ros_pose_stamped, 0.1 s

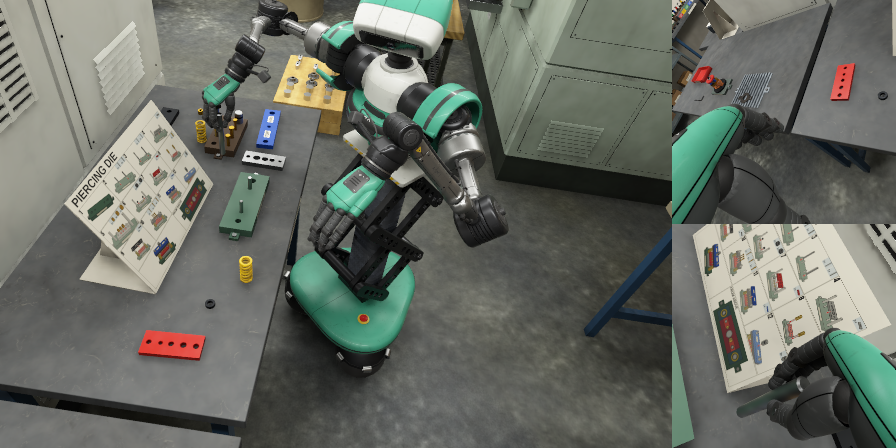R 439 -250 1055, 2 0 -100, 100 1 2, 8, tips 15 36 124, 24 59 126, 6 59 126, -10 43 56, -22 42 51. L 500 338 1189, 0 0 -100, -100 0 0, 96, tips 15 12 123, 21 -106 124, 4 -106 125, -13 -107 122, -28 -104 102. Base. Camera 964 806 1849, -50 -51 -70, -78 61 11
right_pose: {position: {x: 0.4395, y: -0.2504, z: 1.0549}, orientation: {x: 0.703, y: 0.711, z: 0.010, w: 0.008}}
right_gripper: {position: 0.0080}
right_thumb: {thumb_x: 0.0154, thumb_y: 0.0356, thumb_z: 0.1242}
right_index: {index_x: 0.0241, index_y: 0.0586, index_z: 0.1256}
right_middle: {middle_x: 0.0063, middle_y: 0.0586, middle_z: 0.1256}
right_ring: {ring_x: -0.0100, ring_y: 0.0430, ring_z: 0.0556}
right_little: {little_x: -0.0220, little_y: 0.0421, little_z: 0.0509}
left_pose: {position: {x: 0.4996, y: 0.3383, z: 1.1891}, orientation: {x: 0.708, y: -0.706, z: 0.001, w: 0.001}}
left_gripper: {position: 0.0960}
left_thumb: {thumb_x: 0.0151, thumb_y: 0.0120, thumb_z: 0.1231}
left_index: {index_x: 0.0211, index_y: -0.1057, index_z: 0.1242}
left_middle: {middle_x: 0.0040, middle_y: -0.1062, middle_z: 0.1253}
left_ring: {ring_x: -0.0125, ring_y: -0.1069, ring_z: 0.1215}
left_little: {little_x: -0.0281, little_y: -0.1044, little_z: 0.1022}
base: {forward: 0.0000, left: 0.0000, turn_left: 0.000}

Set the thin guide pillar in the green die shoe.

right_pose: {position: {x: 0.4547, y: -0.2010, z: 1.0556}, orientation: {x: 0.706, y: 0.708, z: 0.011, w: 0.012}}
right_gripper: {position: 0.0000}
right_thumb: {thumb_x: 0.0163, thumb_y: 0.0476, thumb_z: 0.1204}
right_index: {index_x: 0.0227, index_y: 0.0521, index_z: 0.1235}
right_middle: {middle_x: 0.0056, middle_y: 0.0521, middle_z: 0.1225}
right_ring: {ring_x: -0.0101, ring_y: 0.0432, ring_z: 0.0554}
right_little: {little_x: -0.0213, little_y: 0.0413, little_z: 0.0507}
left_pose: {position: {x: 0.4996, y: 0.3385, z: 1.1891}, orientation: {x: 0.708, y: -0.707, z: 0.001, w: 0.002}}
base: {forward: 0.0000, left: -0.0002, turn_left: 0.000}
